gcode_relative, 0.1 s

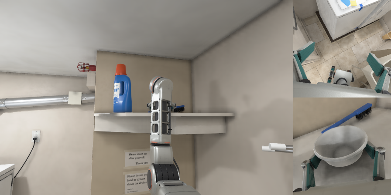R 434 -850 1553, 39 -87 -31, -91 -41 0, 114. L 429 289 1518, 55 0 -84, 11 -99 7, 144. Camera 83 -75 1517, 50 -86 12, -86 -50 0

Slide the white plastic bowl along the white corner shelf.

T1 G91 G1 X0.0 Y0.0 Z0.0 A0.0 B0.0 C0.0 S98.2
